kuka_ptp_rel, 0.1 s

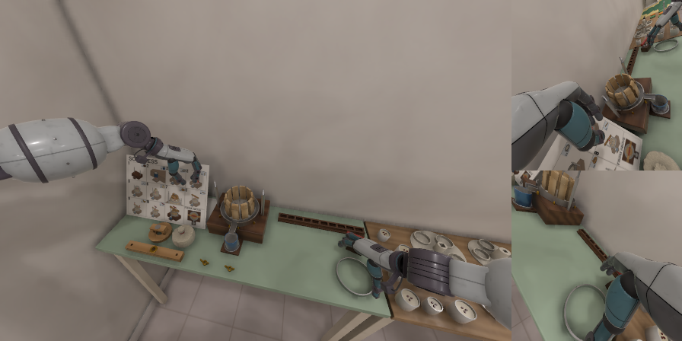R joints 87 79 -112 127 25 -37 61, 490 -315 76, 0 0 -100, 94 34 0, 119, tips 21 -28 143, 30 145 144, 6 145 145. L joints 101 69 -97 101 103 -47 -26, 681 338 262, 0 0 -100, -62 78 0, 20, tips 22 -38 153, 33 -78 154, 9 -78 155. Torso joints 535. Base. Head 6 38. Camera 155 9 745, 78 8 -62, 11 -99 0

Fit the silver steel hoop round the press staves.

R: PTP_REL {A1 -0.78, A2 -0.03, A3 0.04, A4 -0.56, A5 -0.96, A6 0.65, A7 0.51}
L: GRIP(20.1)
